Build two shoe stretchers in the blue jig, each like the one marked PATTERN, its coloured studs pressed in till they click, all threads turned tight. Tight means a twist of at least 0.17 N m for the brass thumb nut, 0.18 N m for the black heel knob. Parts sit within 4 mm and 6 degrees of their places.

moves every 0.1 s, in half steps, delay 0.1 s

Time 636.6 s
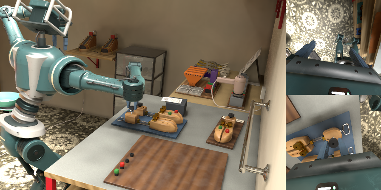C519 R500660661500600501410500544031e501610585 L385607754500600499570500428110e311562747

R498508497
R500510500
R500516500
R500522500
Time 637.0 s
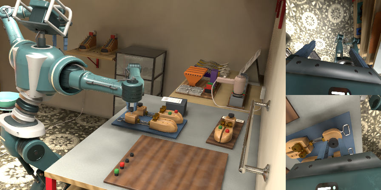C519 R499662660500600502410499544031e500611584 L385607754500600499570500428110e311562747

R499516498
R500506500
hold
hold
R500502500500544500500
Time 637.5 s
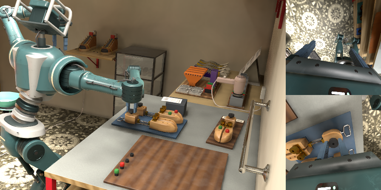C519 R499664660500600502410499544031e500612583 L385607754500600499570500428110e311562747

R500502500500588500500
R498502501500606500500
R498502501500606500500
R498502501502606499500e501496502
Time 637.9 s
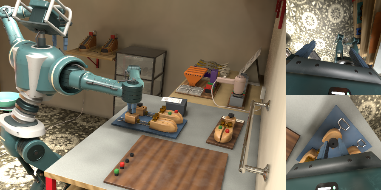C519 R499664660501600502451499587031e500612584 L385607754500600499570500428110e311562747

R500502500502606499500
R500502500501610502500
R500502500501608502500
R498502501502608499500
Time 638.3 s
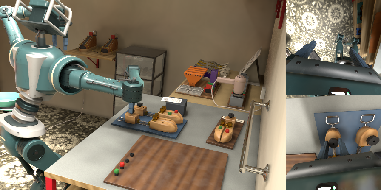C519 R499664660502600501527499596031e500612584 L385607754500600499570500428110e311562747

R499502503502608499500
R501502502502608499500e502496503
R500502500503606501500
R500502500502606499500
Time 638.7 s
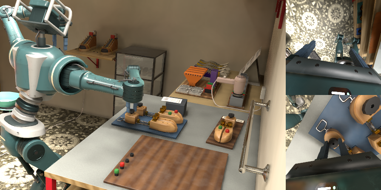C519 R499664660501600499588499548031e501612585 L385607754500600499570500428110e311562747

R500502500502606499500
R500502500502606499500
R500502500502606499500
R500502500500608500500e502494499
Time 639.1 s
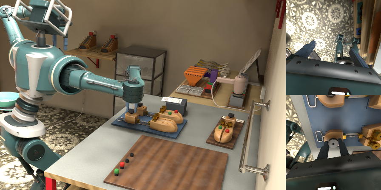C519 R500664660500600499596500473031e501612585 L385607754500600499570500428110e311562747

R500502500500608500500
R500502500500608500500
R500502500500608500500
R500502500500606500500
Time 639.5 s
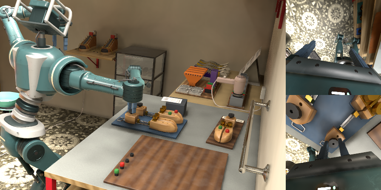C519 R500664660499600499548500412031e501612585 L385607754500600499570500428110e311562747

R500502500500606500500
R500502500500608500500
R500502500500606500500e500494496
R500502500500606500500
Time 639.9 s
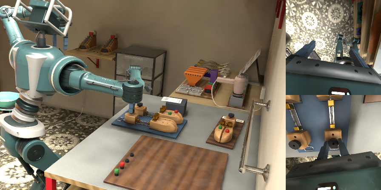C519 R500664660498600500472500404031e500612585 L385607754500600499570500428110e311562747

R500502500500606500500
R500502500502606499500
R500502500502600499500
R500502500500562500500
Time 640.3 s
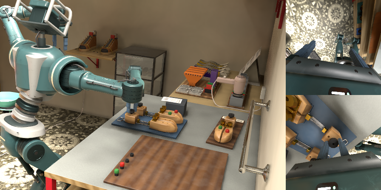C519 R500664660499600502412500452031e500612584 L385607754500600499570500428110e311562747

R500502500500522500500
hold
hold
R500502500499450498510
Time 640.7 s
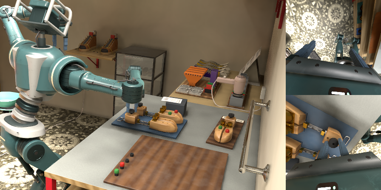C519 R500664660499600502405499469031e500612584 L385607754500600499570500428110e311562747

R499502503498400497506
R499502503498380497500e504496502
R500500500499378498500
R500500500500378500500
